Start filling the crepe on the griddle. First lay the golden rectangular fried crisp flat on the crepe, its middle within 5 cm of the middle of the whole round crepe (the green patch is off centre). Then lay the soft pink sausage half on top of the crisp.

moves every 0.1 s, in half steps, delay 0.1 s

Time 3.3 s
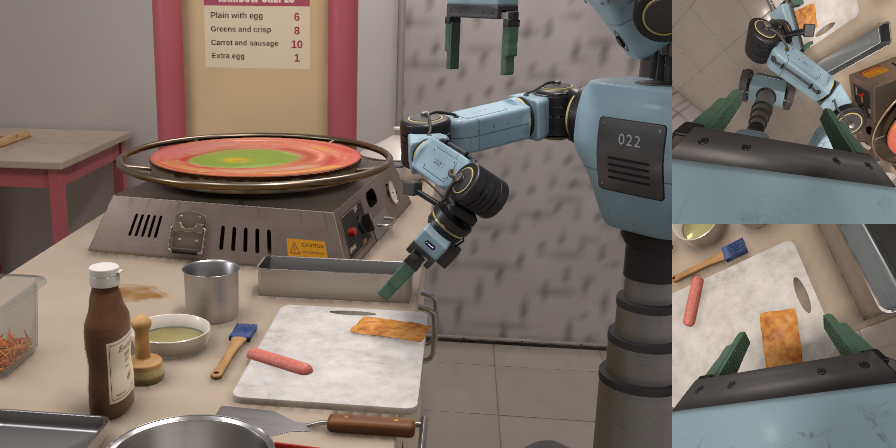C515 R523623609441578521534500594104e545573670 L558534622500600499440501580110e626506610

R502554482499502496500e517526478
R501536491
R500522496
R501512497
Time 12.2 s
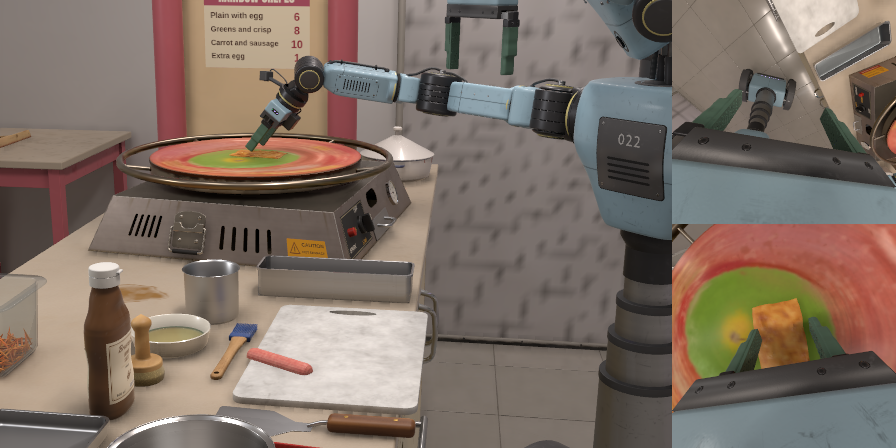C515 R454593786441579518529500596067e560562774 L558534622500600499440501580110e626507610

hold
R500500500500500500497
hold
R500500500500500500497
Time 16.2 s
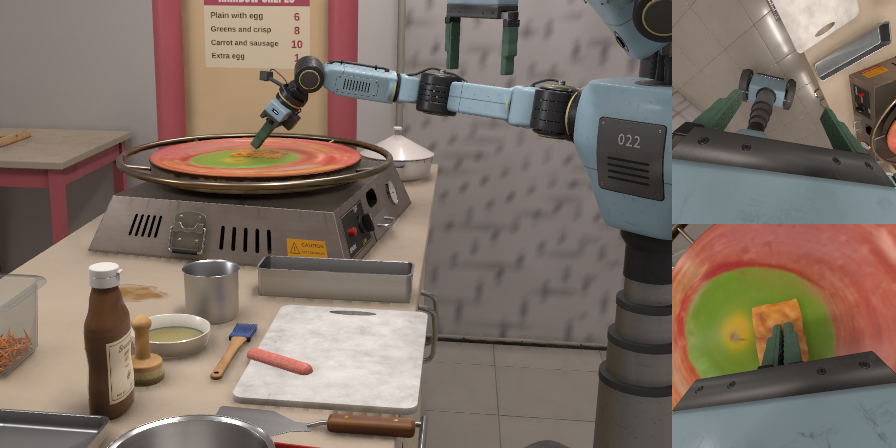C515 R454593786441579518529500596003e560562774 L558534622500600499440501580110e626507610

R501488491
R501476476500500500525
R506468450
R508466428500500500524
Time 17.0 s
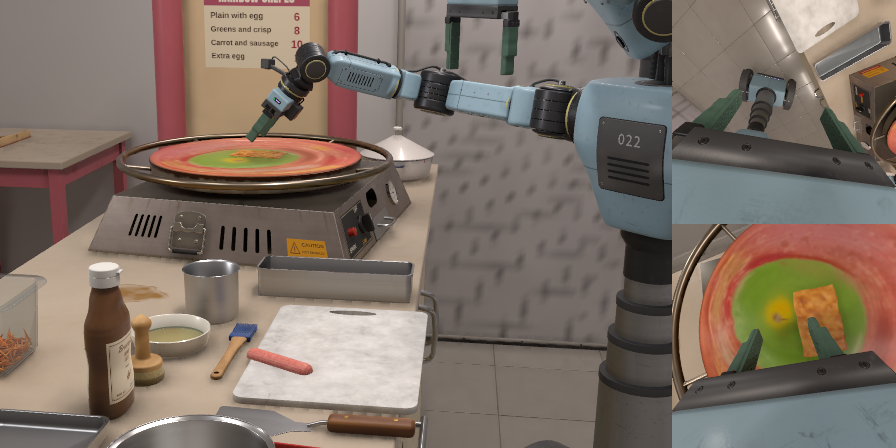C515 R456584761440578517527500596076e558561773 L558534622500600499440501580110e626507610

R509492389500486504500
R510496390500484504520
R511496388500484504500
R511496388500484504500
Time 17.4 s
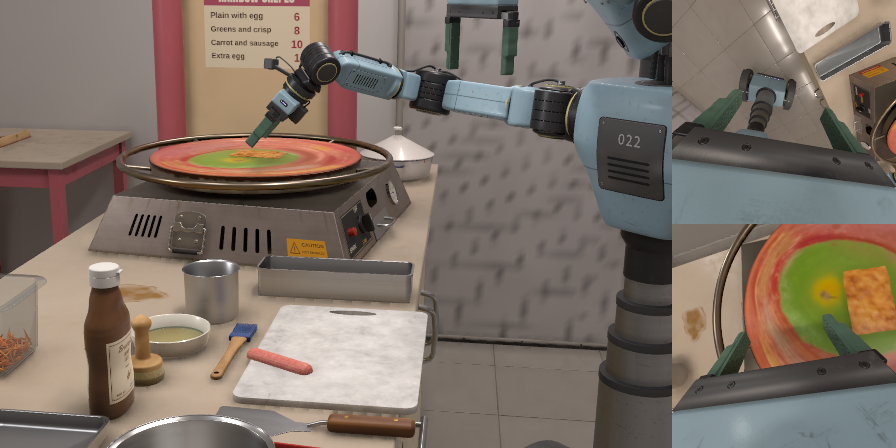C515 R459582737435576510516500599110e554560769 L558534622500600499440501580110e626507610

R511498388500484504500
R509500389500484504500e473492465
R509502389500484506500e469490461
R511500388500484506500e471492460
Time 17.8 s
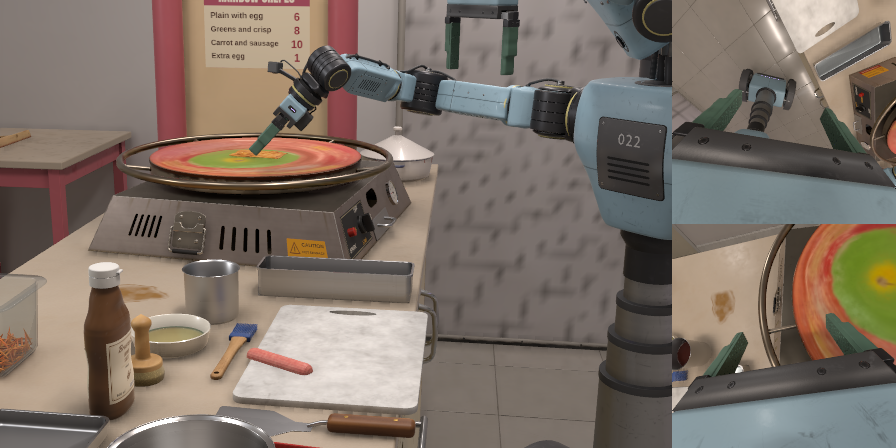C515 R461582712432573503504500600110e548559761 L558534622500600499440501580110e626507610

R512502390500484504500e469494454
R512504390500484504500e469494450
R511508388500482504500
R511506388500482504500
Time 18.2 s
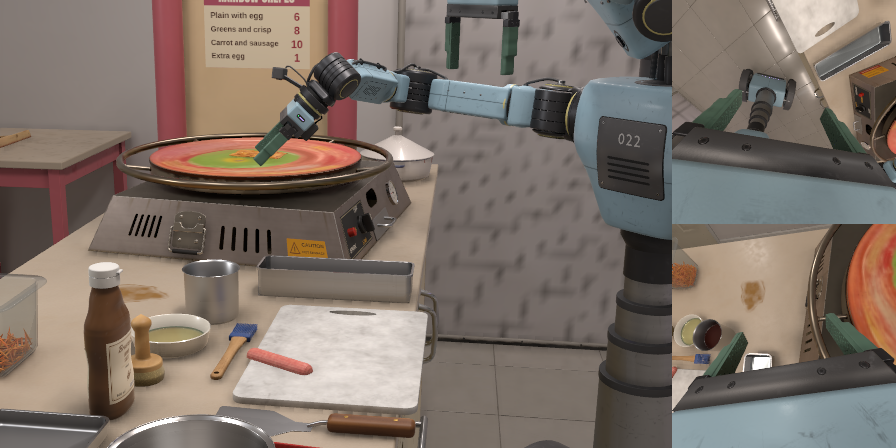C515 R463582690429571496494500600110e543558753 L558534622500600499440501580110e626506610

R512508390498484505500
R512510390498484505500
R511510388499484507500e477494432
R513510387498484505500e480494428
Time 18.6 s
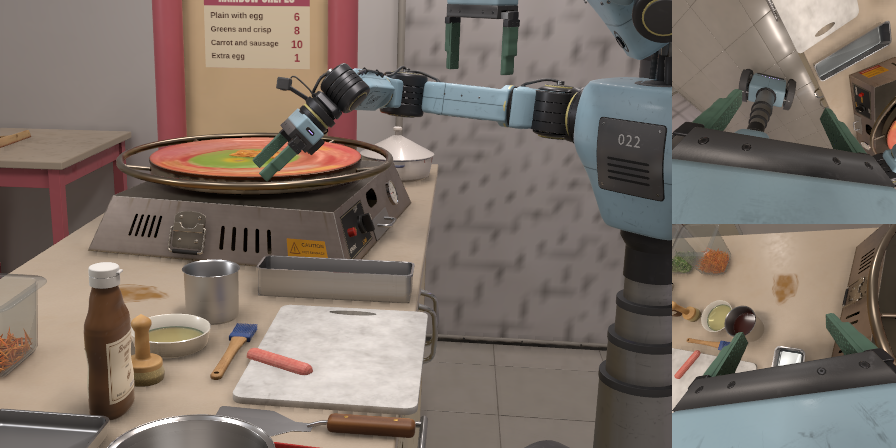C515 R466584662428567485480500598110e535557736 L558534622500600499440501580110e626507610

R514510389498484505500 Le501498497
R513514392498484505500
R512514390498484505500
R514516389500484504500
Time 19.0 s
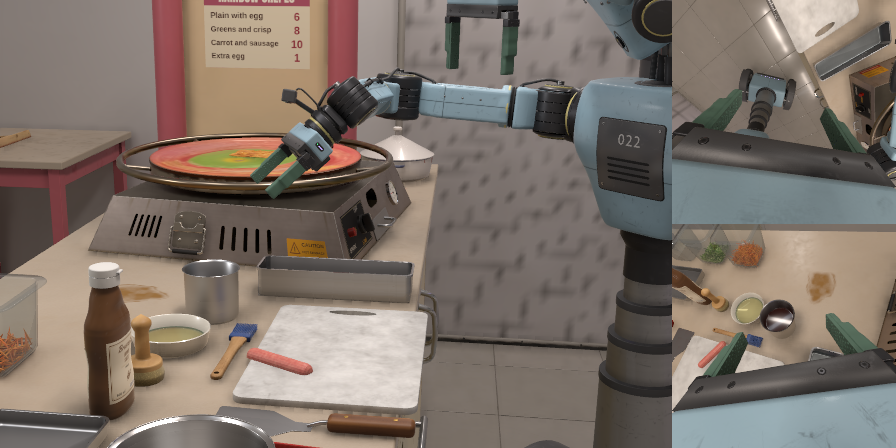C515 R468587638427564476468500595110e532558719 L558534622500600499440501580110e626507610

R514514389498484505500
R512514390498484505500
R513516392498484505500
R515516391498486505500
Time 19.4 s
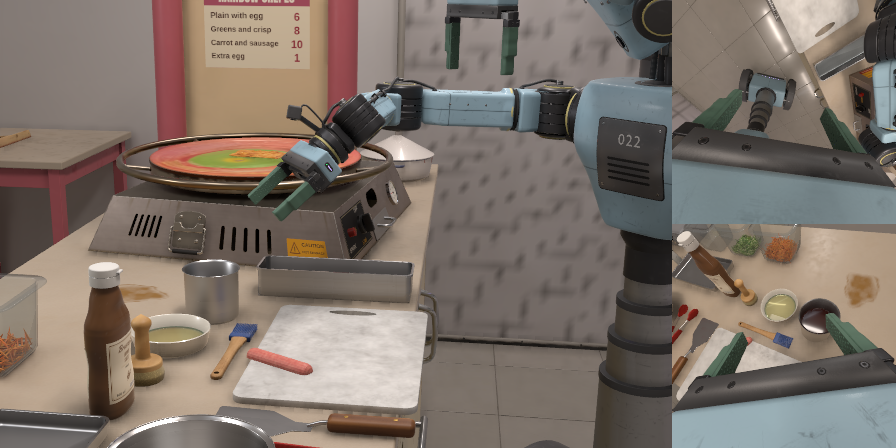C515 R471590613429561466457500590110e533561700 L558534622500600499440501580110e626507610

R515516391497490503500e523508407
R513516392497492503500e532504397
R510516401499494503500
R509514415
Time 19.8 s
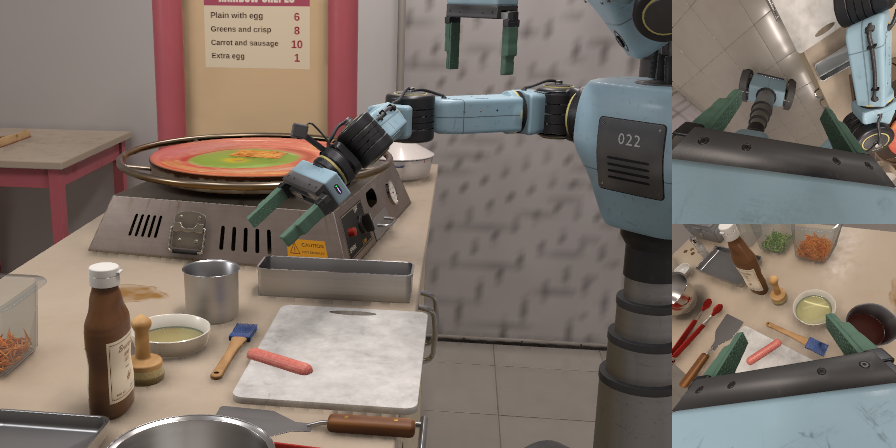C515 R473593592430559460451500587110e537562684 L558534622500600499440501580110e626506610

R507510432
R505508448
R503506464
R502504478
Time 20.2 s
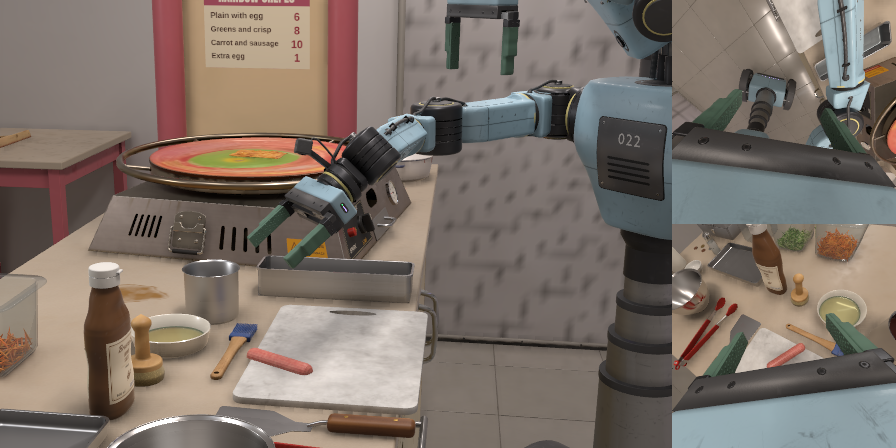C515 R475596575430559460450500587110e550564662 L558534622500600499440501580110e626506610

R500502489
hold
hold
hold
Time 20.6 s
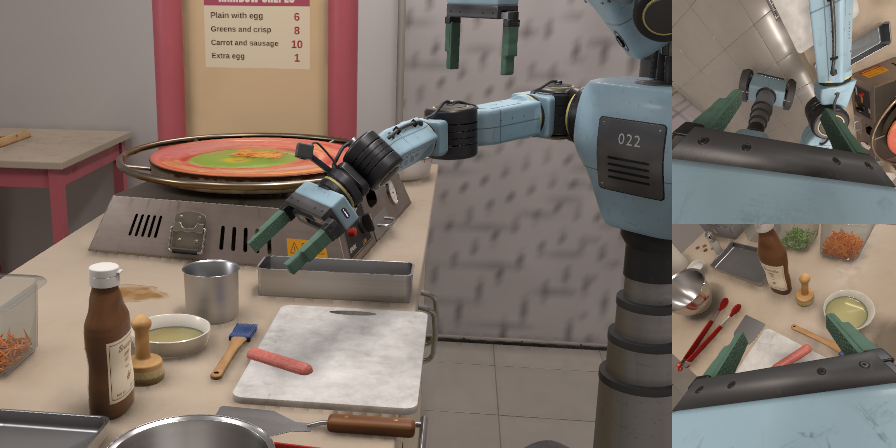C515 R475597573430559459450500587110e552565659 L558534622500600499440501580110e626506610

R500504500e500504500 L500506500e501508502
R500516500e500516500 L500516500e499518503
R500530500e500530500 L500530500e499532503
R500542500e500540500 L500542500e501538497
R500550500e500546500 L500552500e503538492
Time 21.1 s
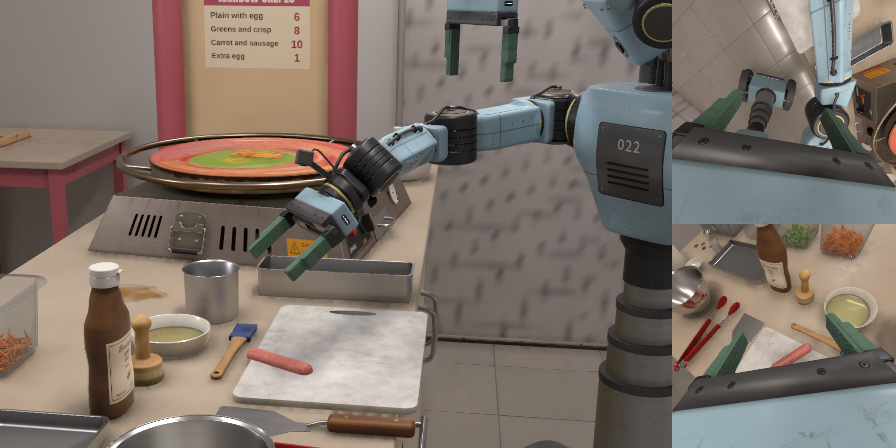C515 R475600573430559460450500587110e552568659 L558538622500600499440501580110e626510610

R500550500e500544500 L500550500e504536494
R500544500e500542500 L500542500e502538499
R500538500e500540500 L500538500e500540500
R500538500e500538500 L500538500e500540500
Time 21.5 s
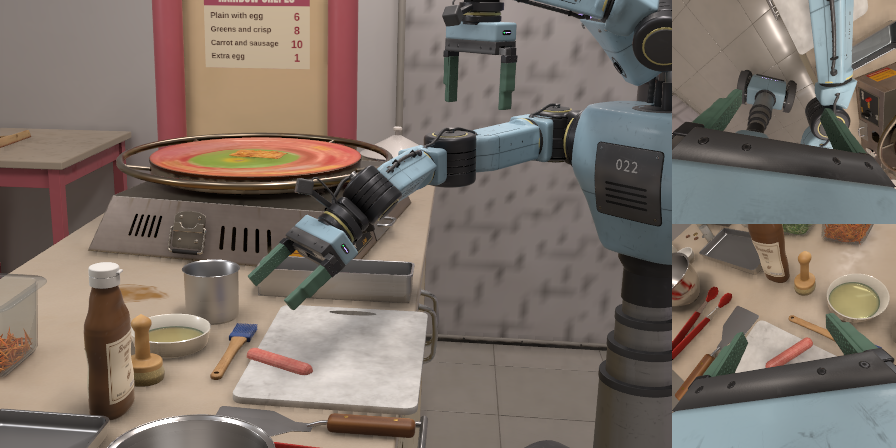C515 R475612573430559460450500587110e552580659 L558550622500600499440501580110e627521609

R500538500e500538500 L500538500e500540500
R500536500e500538500 L500538500e500540500
R500538500e500540500 L500540500e500540500
R500538500e500540500 L500538500e500540500
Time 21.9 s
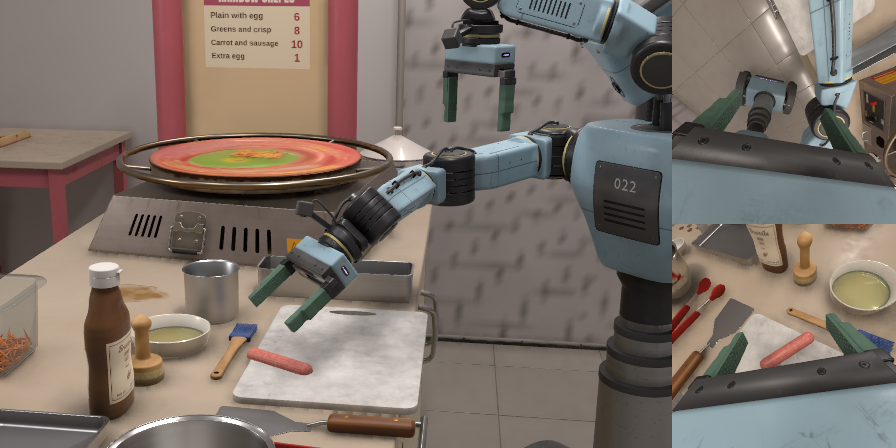C515 R475621573430559460450500587110e552589659 L558559622500600499440501580110e627530609

R500538500e500538500 L500536500e501540502
R500536500e500536500 L500536500e499540503
R500530500e500534500 L500530500e498542505
R500518500e500524500 L500518500e497532508
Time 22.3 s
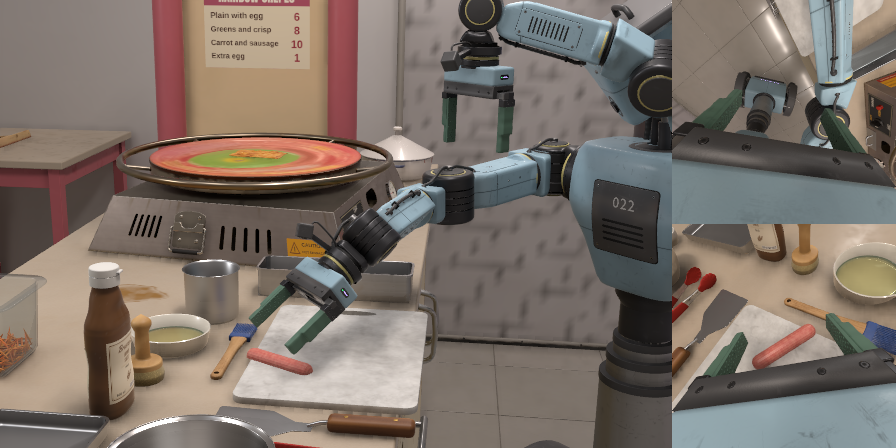C515 R475629573430559460450500587110e552597659 L558567622500600499440501580110e627539610

Le498514505
hold
hold
hold
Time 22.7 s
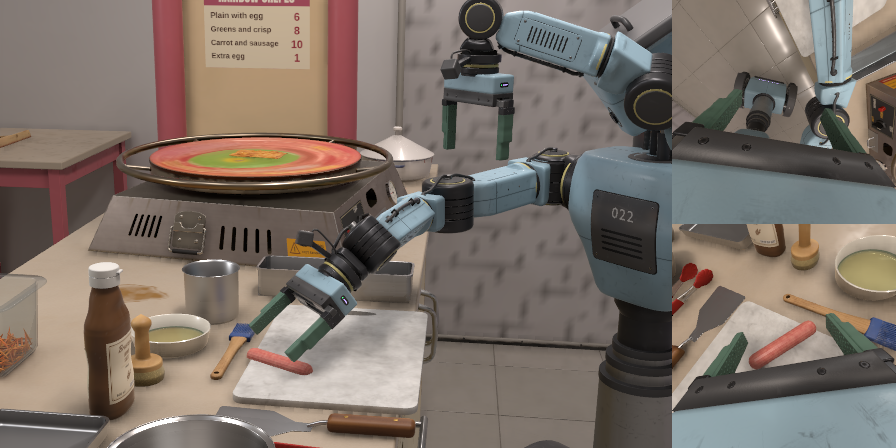C515 R475630573430559459450500587110e552598659 L558568622500600499440501580110e626540610

hold
R500504500
R498508501
R496510501
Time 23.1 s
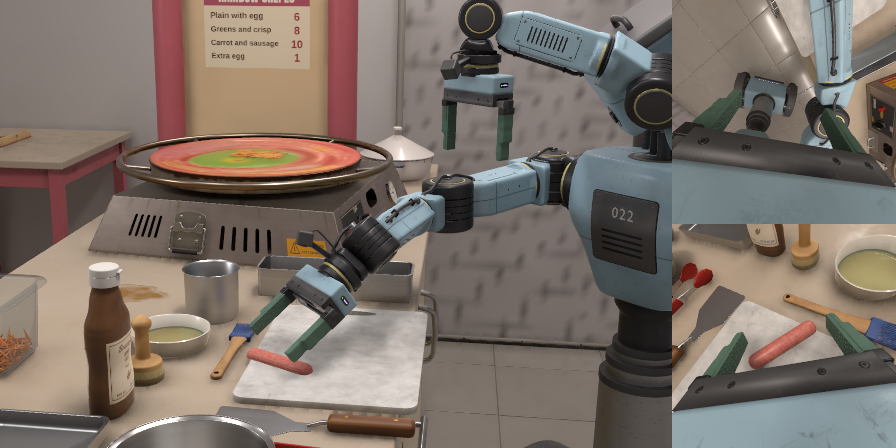C515 R475631573430559460450500587110e552599659 L558568622500600499440501580110e626540610

R496510501
R497510499
R497512499
R500512500
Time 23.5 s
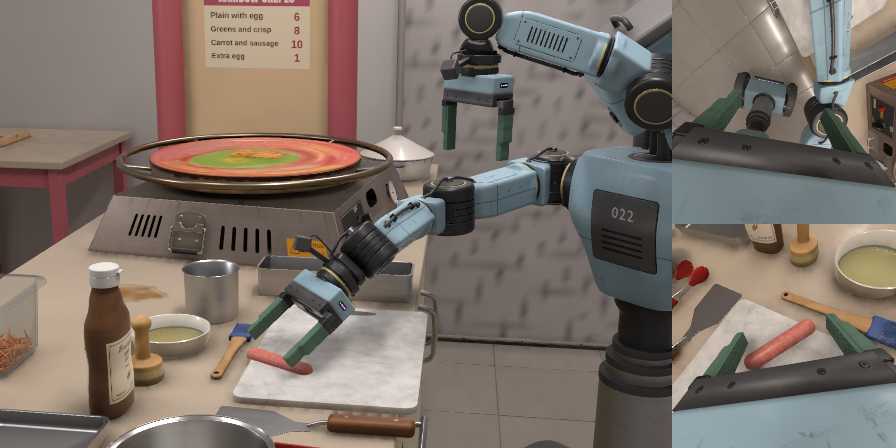C515 R475633573430559459450500587110e553600658 L558568622500600499440501580110e626540610

R499510503
R498510501
R500512500
R502512499
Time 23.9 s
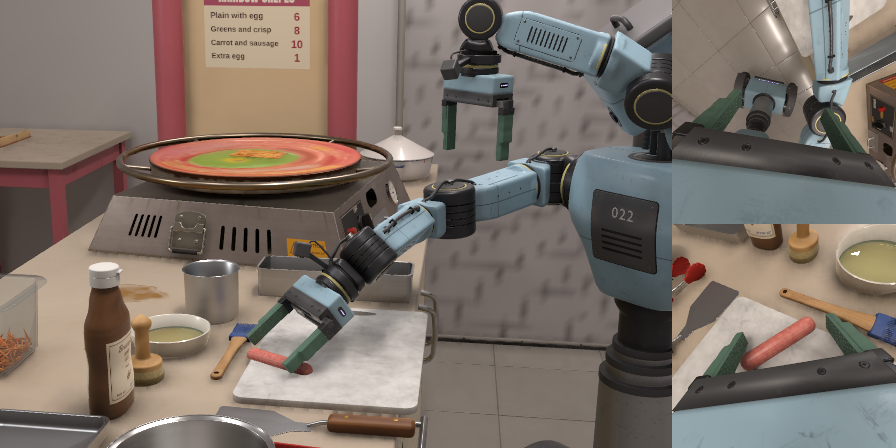C515 R474635573430559460450500587110e553601658 L558568622500600499440501580110e626540610

R500512500
R500514500
R500500500
hold
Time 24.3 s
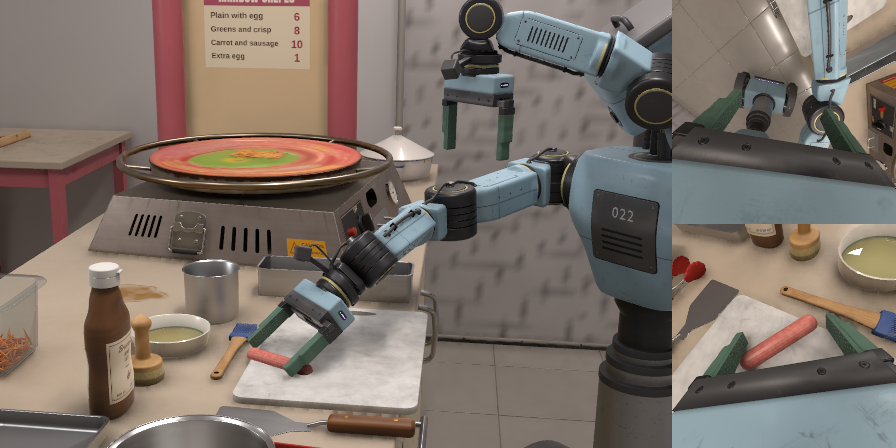C515 R475636572430558459450501587110e553601658 L558568622500600499440501580110e626540610

hold
hold
hold
hold
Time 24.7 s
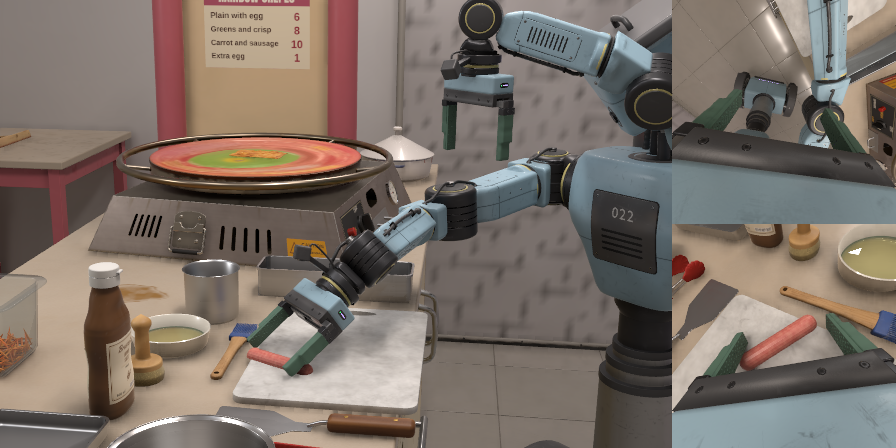C515 R474636573430559459450500587110e554601658 L558568622500600499440501580110e626540610

R501498504
R505498507
R509498512502502499500
R515498516501504497500
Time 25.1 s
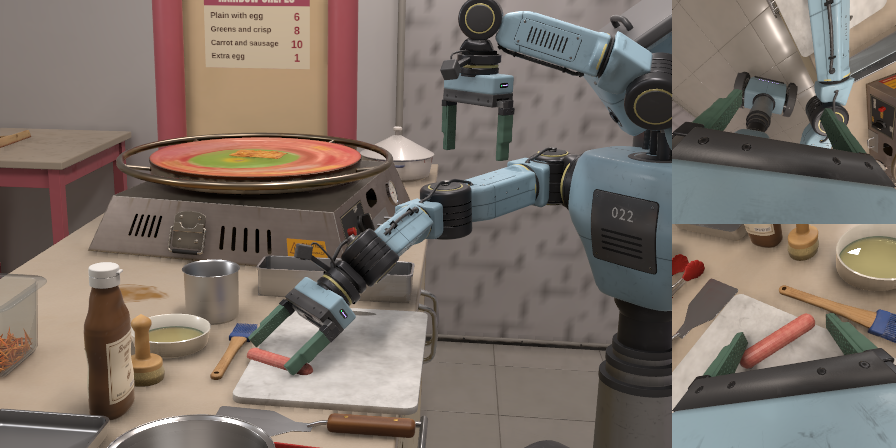C515 R476635574430559460451500587110e551601661 L558568622500600499440501580110e626540610

R520500522501504497500
R521500530503506497500
R522500534502506495500
R521500537502506495500
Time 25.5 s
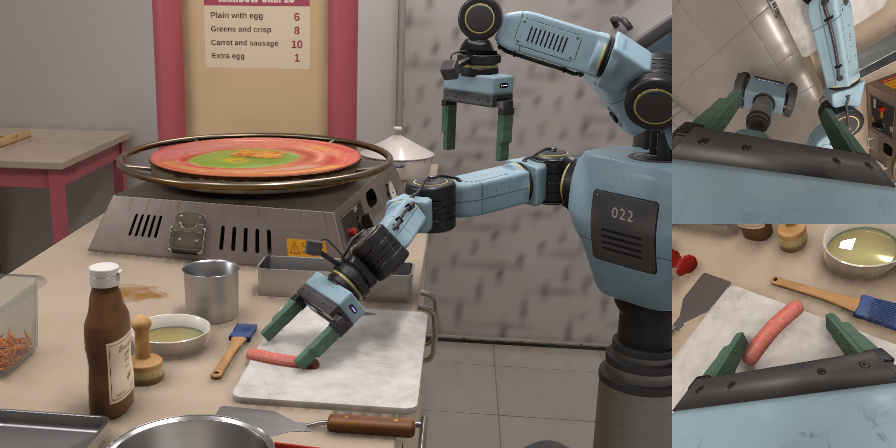C515 R480635580430562464454500589110e544600670 L558568622500600499440501580110e626540610

R519500542502506495500
R516500541502506495500
R512500540502506495500e482492535
R509502538502506495500e485490534
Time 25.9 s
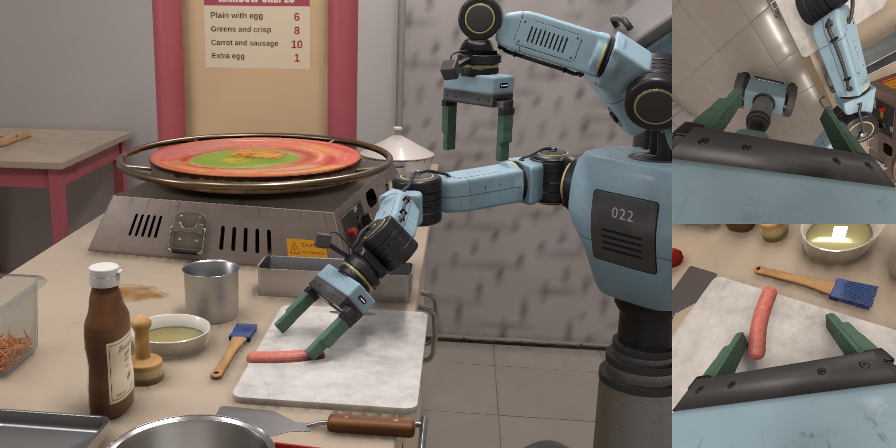C515 R484635589431565468458500591110e539599679 L558568622500600499440501580110e626540610

R504502533
R502502527503504497500
R501502519
R500500511
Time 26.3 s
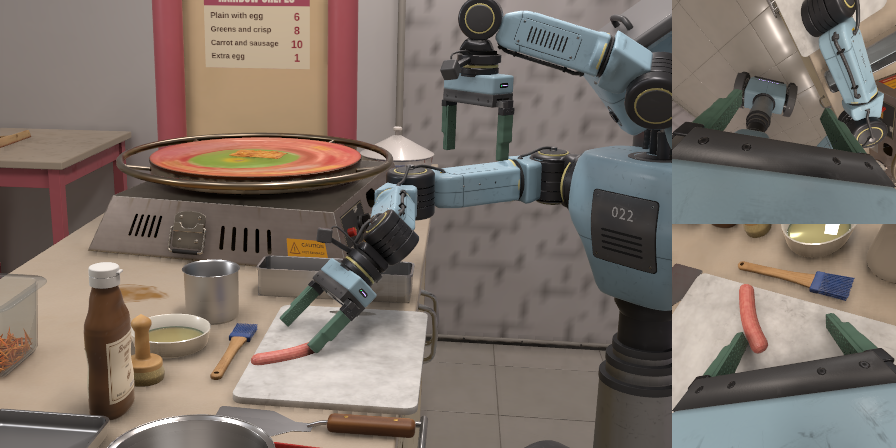C515 R485635595431566471461500592110e537598684 L558568622500600499440501580110e626540610

hold
R501500502
hold
hold
R502500488499498498500
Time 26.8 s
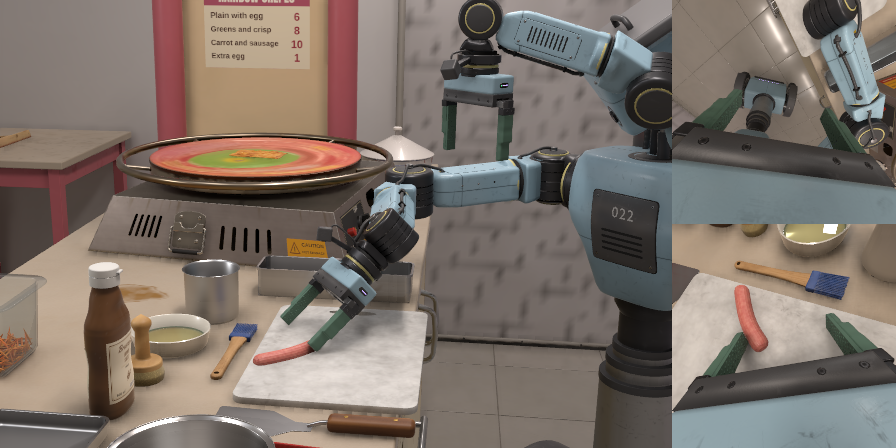C515 R485635596431567471461500592110e537598685 L558568622500600499440501580110e626540610

R503500475501494497500
R500500463501490497500
R496498457502484495484
R490498454502480495500
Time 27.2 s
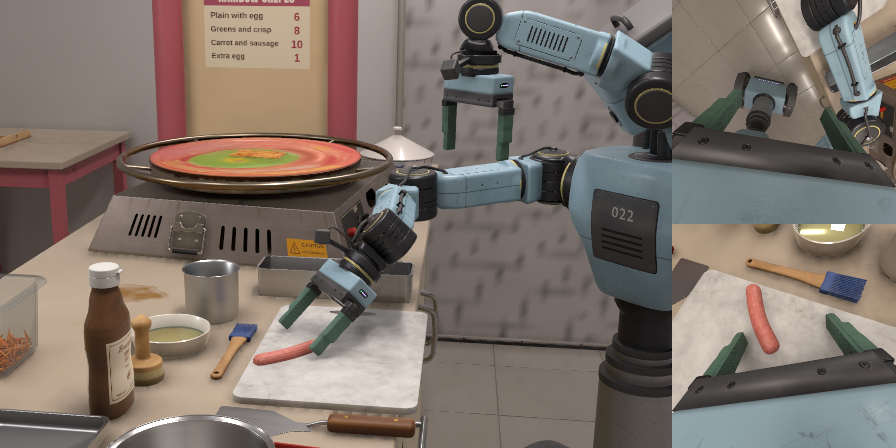C515 R485635590435568467455500590109e538599681 L558568622500600499440501580110e626540610

R485498457502480495463
R486500465503484497500
R488500475503486497464
R490500485501490497500
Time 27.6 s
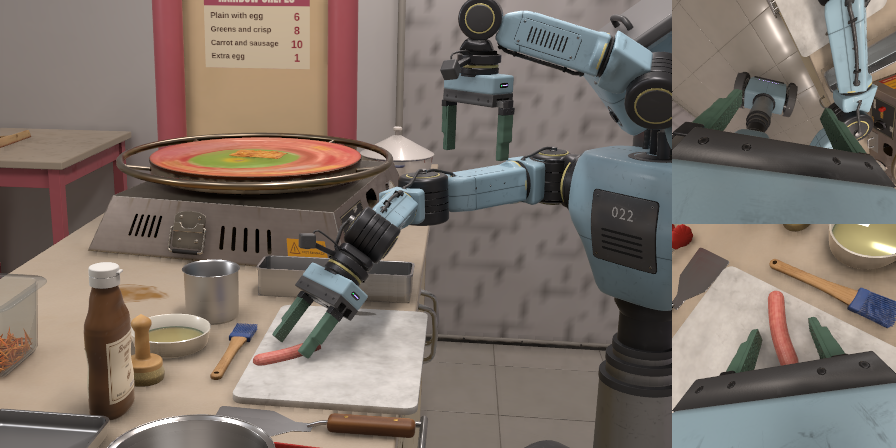C515 R482635581443572460442500582052e543599671 L558568622500600499440501580110e626540610

R493500492500494500500
R497500497
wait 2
R500500500500500500497
R500504500500500500496
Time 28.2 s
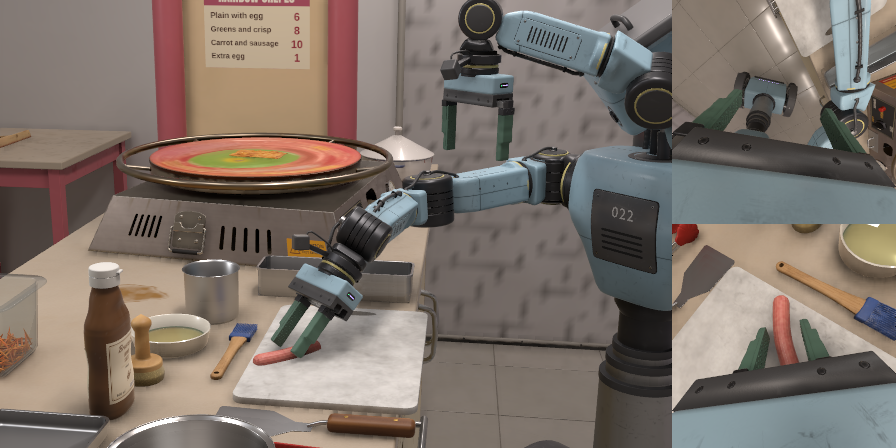C515 R481635580444572458440500580044e544599669 L558568622500600499440501580110e626540610

R502508499
R504510499500500500497
R502510499
R500500500
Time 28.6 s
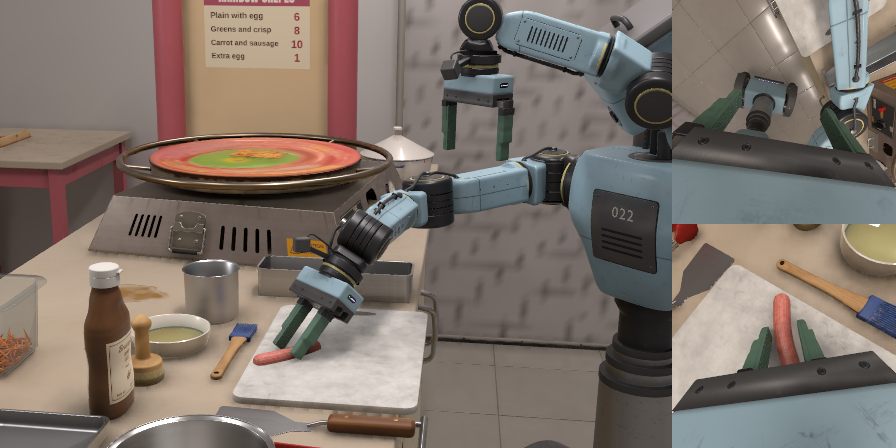C515 R481636579444572458440500580036e544599669 L558568622500600499440501580110e626540610

hold
hold
hold
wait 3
R500500500500500500497
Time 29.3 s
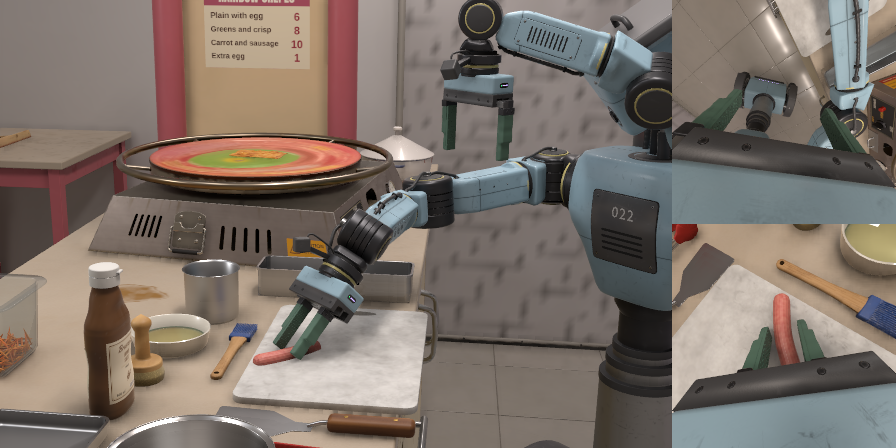C515 R481636579444572458440500580037e544599669 L558568622500600499440501580110e626540610

hold
R500500500500500500497
hold
R500500500500500500497
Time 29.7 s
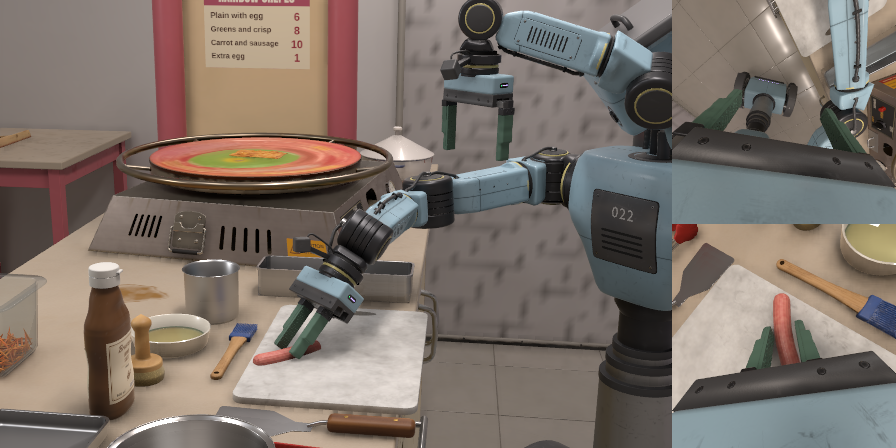C515 R481636579444572458440500580030e544599669 L558568622500600499440501580110e626540610

hold
R500500500500500500497
hold
R500500500500500500497
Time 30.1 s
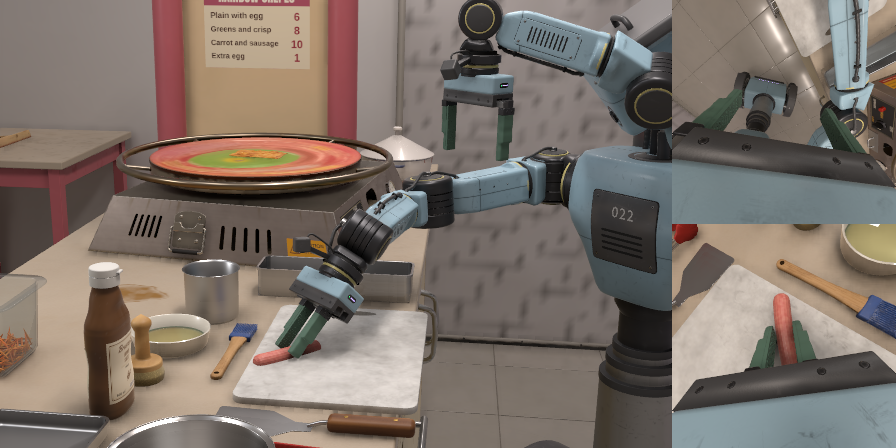C515 R481636579444572458440500580024e544599669 L558568622500600499440501580110e626540610

hold
R500498500500500500497
R500490500
R500478500
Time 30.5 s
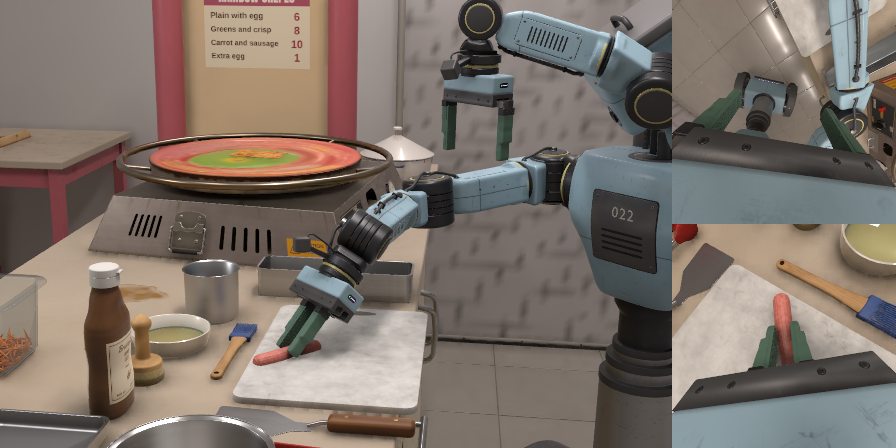C515 R481636579444572458440500580019e544599669 L558568622500600499440501580110e626540610

R500462500
R498450501
R500452500
R500460500
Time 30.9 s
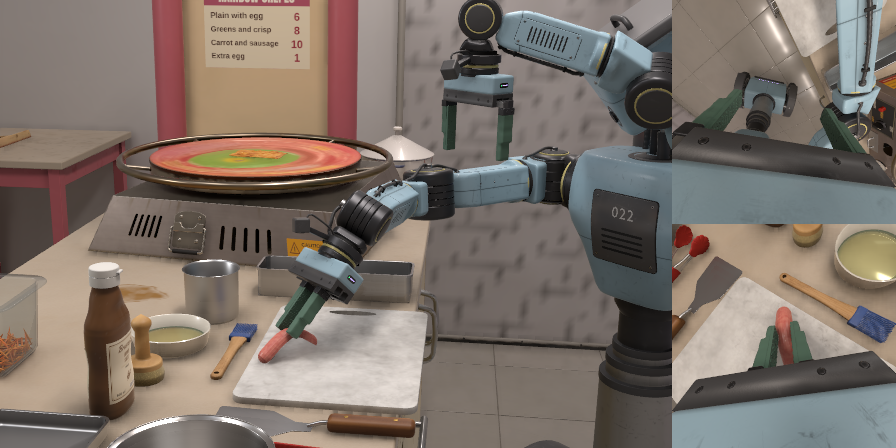C515 R481626580444572458440500580019e545594669 L558568622500600499440501580110e626540610

R500478500
hold
hold
hold
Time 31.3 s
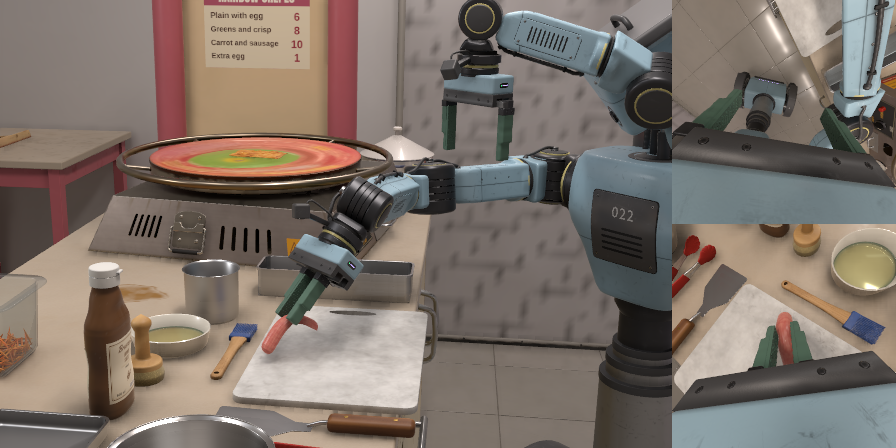C515 R481623580445572458440500580019e545593669 L558568622500600499440501580110e626540610

hold
R500492500e501488497 L500490500e500490500
R500476500e501472497 L500476500e500476500
R500458500e501460497 L500460500e499466503
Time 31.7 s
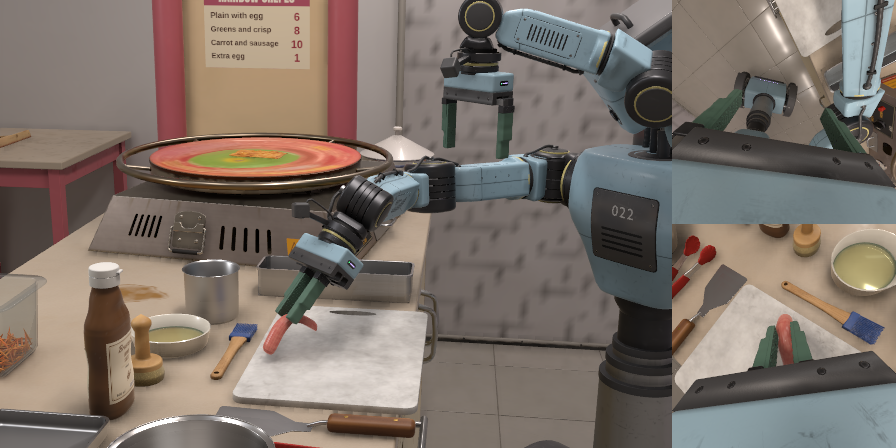C515 R481620579445572458440500580019e545590669 L558566622500600499440501580110e626538610

R500450500e503456497 L500450500e494464507
R500450500e501454497 L500450500e496464506
R500460500e502460499 L500460500e498462501
R500462500e500462500 L500464500e500462500
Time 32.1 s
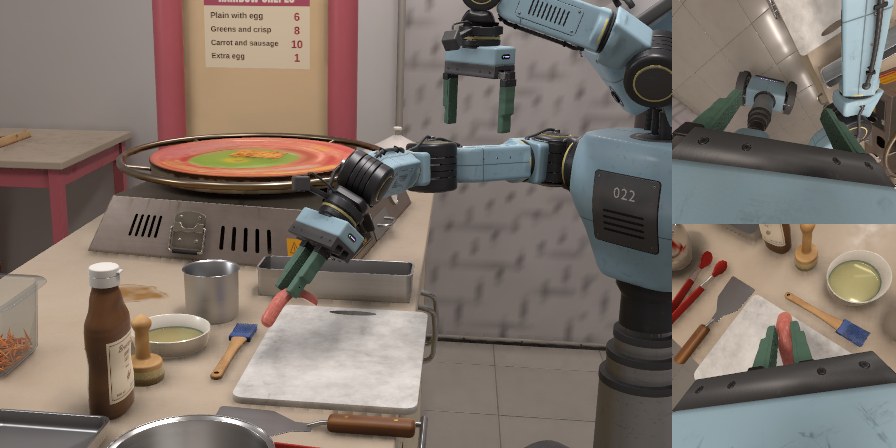C515 R481611579445572458440500580019e545582668 L558556622500600499440501580110e626532611

R500464500e500462500 L498464501e502460499
R500466500e500464500 L500466500e504456494
R500478500e498472501 L500478500e507460491
L500492500
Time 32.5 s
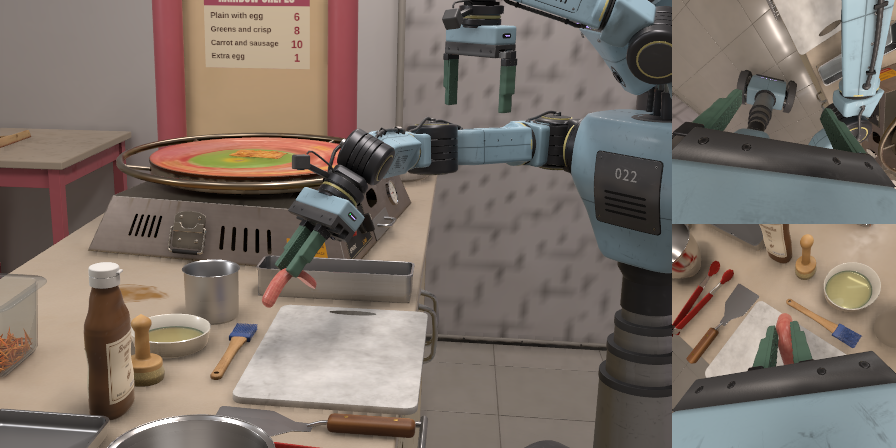C515 R481603579444572458440500580019e545574668 L558549622500600499440501580110e626523611

hold
hold
hold
hold
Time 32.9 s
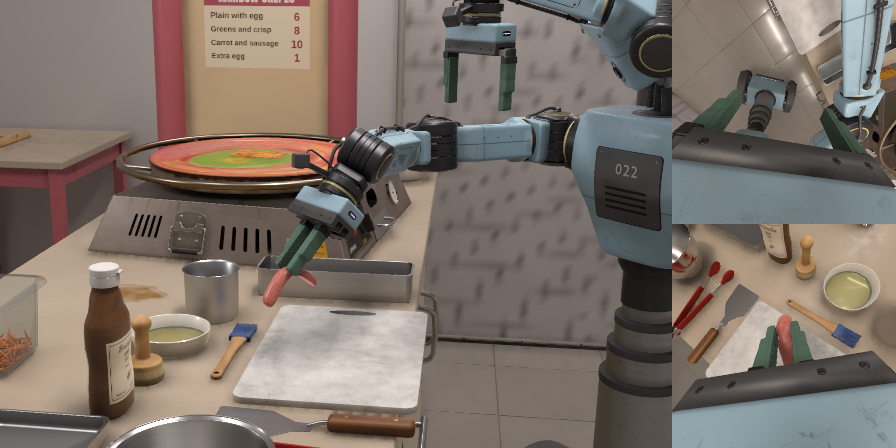C515 R481603579444572458440500580019e545573668 L558548622500600499440501580110e626520610

hold
R497490519
R494478539500502500500
R491468559
